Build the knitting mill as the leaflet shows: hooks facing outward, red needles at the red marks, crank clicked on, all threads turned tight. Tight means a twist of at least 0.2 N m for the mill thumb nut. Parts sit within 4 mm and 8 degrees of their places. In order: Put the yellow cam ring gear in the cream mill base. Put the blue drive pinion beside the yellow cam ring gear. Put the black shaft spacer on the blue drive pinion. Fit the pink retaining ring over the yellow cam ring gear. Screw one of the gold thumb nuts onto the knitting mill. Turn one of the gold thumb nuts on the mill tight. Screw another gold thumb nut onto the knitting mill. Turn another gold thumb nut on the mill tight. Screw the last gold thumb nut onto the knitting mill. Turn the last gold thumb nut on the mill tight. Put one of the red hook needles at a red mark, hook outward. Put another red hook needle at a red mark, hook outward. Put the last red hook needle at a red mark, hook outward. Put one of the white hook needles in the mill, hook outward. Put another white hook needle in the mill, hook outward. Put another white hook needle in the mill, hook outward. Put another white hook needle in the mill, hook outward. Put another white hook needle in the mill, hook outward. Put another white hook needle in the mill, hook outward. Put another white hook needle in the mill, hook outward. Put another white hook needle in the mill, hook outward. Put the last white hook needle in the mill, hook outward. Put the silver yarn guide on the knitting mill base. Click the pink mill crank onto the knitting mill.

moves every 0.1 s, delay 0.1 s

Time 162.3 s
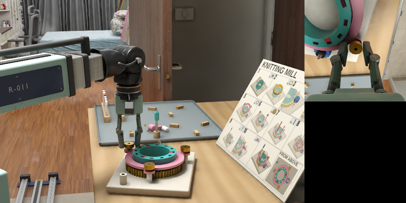C514 R484602543500600500402500479031e466547526

R500500500500435500500
R500500500500434500500
R500500500500434500500
R500500500500435500500
R500500500500435500500
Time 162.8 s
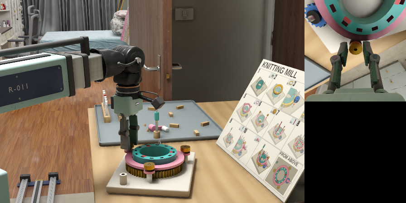C514 R484602543500600500463500407031e466547526

R500500500500435500500
R500500500499435500500
R500500500499435500500
R500500500500434500500
R500500500500434501500
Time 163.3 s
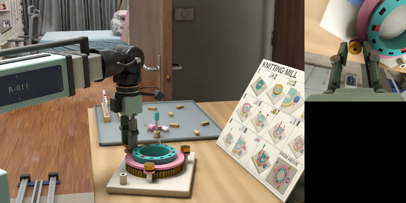C514 R484602543501600499557499418031e466547526

R500500500500435501500
R500500500500435500500
R500500500500435500500
R500500500500434500500
R500500500500434500500
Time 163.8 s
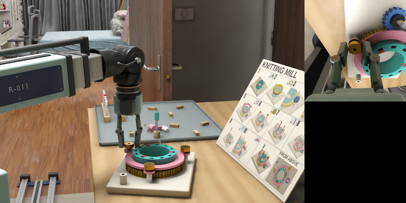C514 R484602543500600500600500501031e466547526

R500500500500435500500
R500500500500435500500
R500500500500435500500
R500500500500435500500
R500500500500435500500
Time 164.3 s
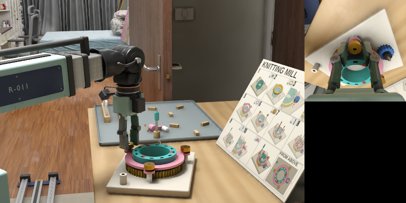C514 R484602543500600500554500584031e466547526

R500500500500438500500
R500500500500456500500
R500500500500477500500
hold
hold
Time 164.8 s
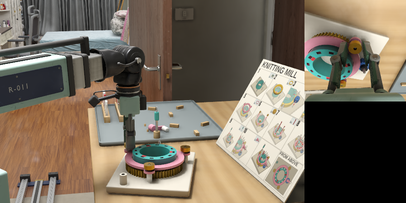C514 R484602543500600500481500598031e466547526

hold
R500500500500500500469
hold
hold
hold
hold
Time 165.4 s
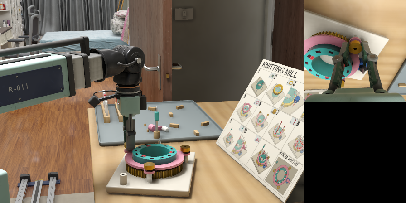C514 R484602543500600500479500598024e466547526

hold
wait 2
R500500500500522500500
R500500500500544500500
R500500500500560500500
R500500500500564500500
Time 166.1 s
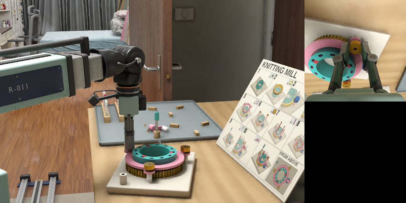C514 R484602543500600500501500600024e466547525

R500500500500565500500
R500500500500565500500
R500500501500565500500
R500500501500566500500
R500500501500566500500
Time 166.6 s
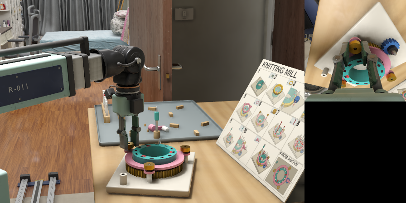C514 R484602543500600500583500556024e466547525

R500500501500566500500
R501500501500565499500
R501500501500565499500
R501500501500565500500
R501500501500566500500
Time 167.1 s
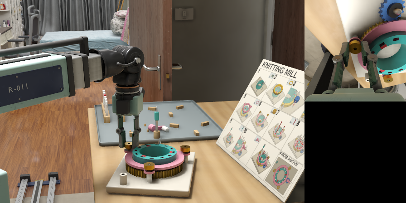C514 R484602543500600500593500462024e466547525

R501500501500566499500
R502500501500566499500
R502500501500565499500
R502500500500565500500
R502500500500566499500
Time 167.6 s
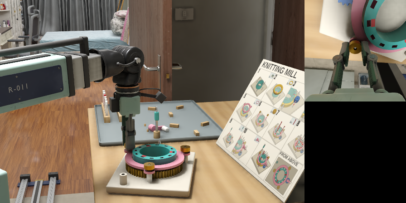C514 R484603543500600500520500402024e466547526

R502500500499566499500
R502500500499566499500
R502500500500565500500
R502500499500565500500
R501500499500566500500
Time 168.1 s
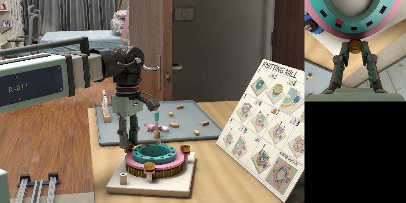C514 R484603543500600500429500429024e466547526

R501500499499566500500
R501500499499566500500
R501500499499565500500
R501500499499562500500
R500500499499544500500
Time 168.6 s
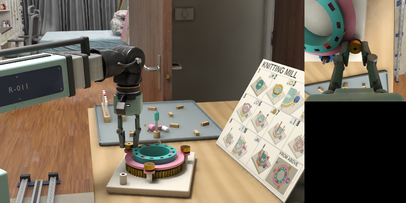C514 R484603543499600500402499520024e466547526

R500500499500523500510
R500500499500508500507
hold
hold
hold
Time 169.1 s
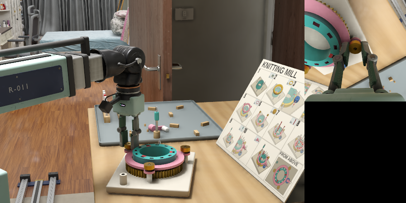C514 R484603543500600500417499556024e466547526

hold
R500500500500496500500
R500500500500478500500
R500500500500457500500
R500500500500442500500
